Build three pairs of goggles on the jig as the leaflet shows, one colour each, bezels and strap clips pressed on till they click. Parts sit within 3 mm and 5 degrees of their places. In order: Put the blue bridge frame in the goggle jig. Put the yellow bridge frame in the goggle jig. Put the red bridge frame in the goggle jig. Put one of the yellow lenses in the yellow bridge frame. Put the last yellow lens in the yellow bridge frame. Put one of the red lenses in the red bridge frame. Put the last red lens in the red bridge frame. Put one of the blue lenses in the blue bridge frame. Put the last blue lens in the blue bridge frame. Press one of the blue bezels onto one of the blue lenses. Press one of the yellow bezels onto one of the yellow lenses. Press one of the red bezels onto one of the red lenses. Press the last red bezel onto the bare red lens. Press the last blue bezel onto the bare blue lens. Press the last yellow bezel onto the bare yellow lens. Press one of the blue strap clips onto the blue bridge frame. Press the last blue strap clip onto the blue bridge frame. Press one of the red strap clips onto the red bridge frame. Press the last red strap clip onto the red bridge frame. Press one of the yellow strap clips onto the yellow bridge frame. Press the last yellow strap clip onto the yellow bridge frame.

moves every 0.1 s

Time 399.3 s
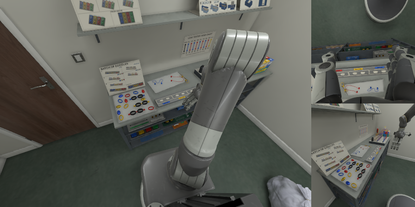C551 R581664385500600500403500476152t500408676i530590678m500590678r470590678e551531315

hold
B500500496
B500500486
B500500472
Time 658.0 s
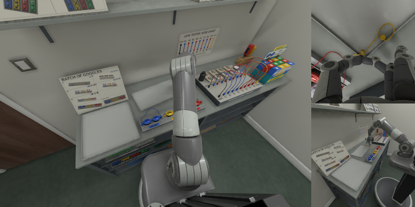C551 R565676440500600500534500594000t500487657i530602674m500506658r470594676e533568355

Rt500499500m500503501r500509496
Rt500494500i500511493m500509501r500520489
Rt500491501i500515489m500513501r500524485
Rt500491500i500512491m500512501r500522484
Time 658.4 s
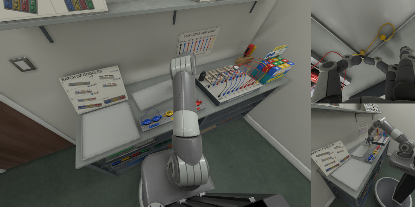C551 R565676440500600500534500594008t500482658i530612667m500514660r470611667e533568355

Rt500494500i500509493
Rt500498500i500508493m500503500
hold
hold
Ri500503497
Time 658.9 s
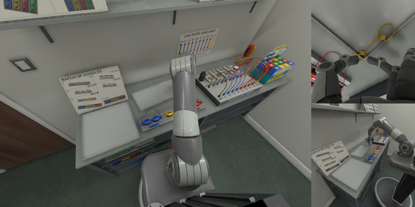C551 R565676440500600500534500594020t500477658i530622659m500521660r470625657e533568355

Ri500504496
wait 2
R498492503500497500500
R497486507501494500500
R495488512501489500500
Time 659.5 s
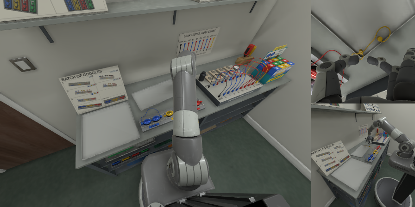C551 R564672442500600501527499596020t500477658i530622659m500521660r470625657e533567355

R493494514501485499500
R492498517501483499500
R491499518501483500500
R492501517502484500500
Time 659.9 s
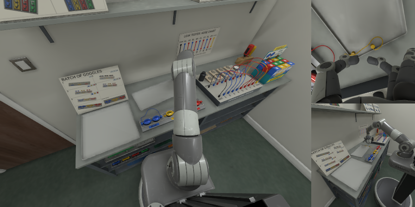C551 R560671450500600503501497600020t500477658i530622659m500521660r470625657e535572357

R493502516502484500500
R493502515502483500500
R495504513502483500500
R496506510502484501500
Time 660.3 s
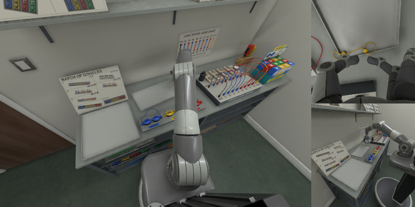C551 R557673456499600505475495597020t500477658i530622659m500521660r470625657e537577359

R497507507502485501500
R498509504501487500500
R499510502501491500500
hold
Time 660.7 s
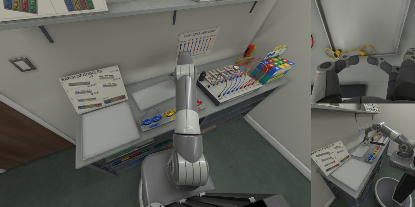C551 R557677458497600506459493591020t500477658i530622659m500521660r470625657e539580360

R500501500501499500500
hold
hold
R501506501
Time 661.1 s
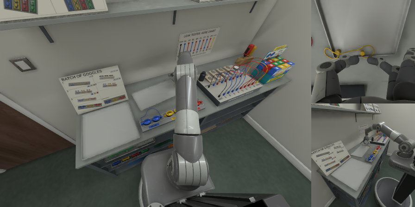C551 R556677458497600507458493591020t500477658i530622659m500521660r470625657e539580360

R501513501
R501515500
R500511500
R500507500500501500500
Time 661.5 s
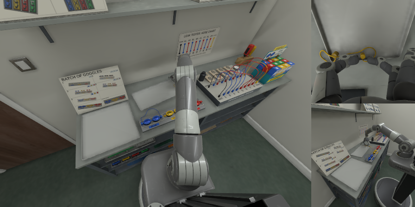C551 R557683458497600507459493591020t500477658i530622659m500521660r470625657e539583362

R500505500
R500504500
hold
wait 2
Rt500505500i500503497m500495500
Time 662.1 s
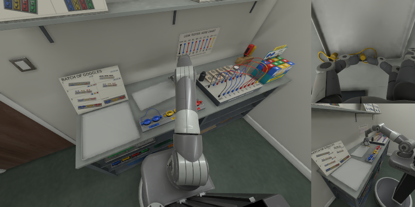C551 R557684458497600507459493591020t500477658i530622659m500521660r470625657e539584362

hold
Rm500495500
Rt500504500i500503497m500495500
Rt500503500m500495500
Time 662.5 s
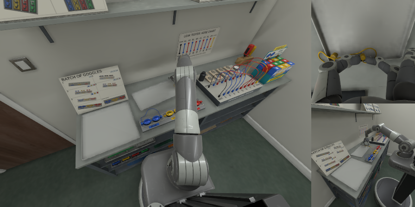C551 R557684458497600507459493591010t500482658i530621660m500515660r470625657e539584362

Rt500503500m500495500
Rt500500499m500499499
Rt500501498i500503498m500496497r500498502
R500501500t500503497i500499501m500494496r500495505
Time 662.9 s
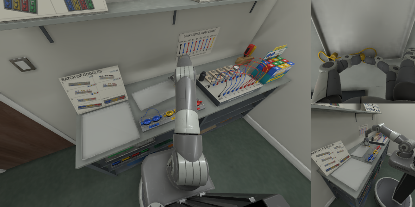C551 R557684458497600507459493591007t500483658i530621660m500513660r470624657e539583362

Rt500504497i500494505m500493496r500493506
R500498500i500492506r500492506
R500495500t500505497i500491507m500492496r500492506
R500491500i500493505r500492506
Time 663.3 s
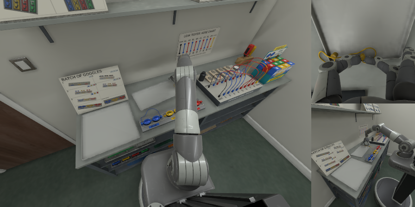C551 R557683458497600507459493591007t500483658i530614666m500513660r470616664e539583362

R500488500i500492505r500492505
R500486500i500495503r500492505
R500486500i500495503r500492505
R500489500i500494503r500492505
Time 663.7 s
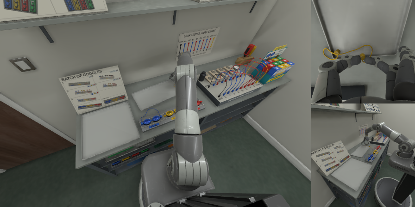C551 R557677458497600507459493591007t500483658i530607671m500513660r470606670e539580361

Ri500494503r500492505
R500499500
Ri500495502r500496502
Ri500495502
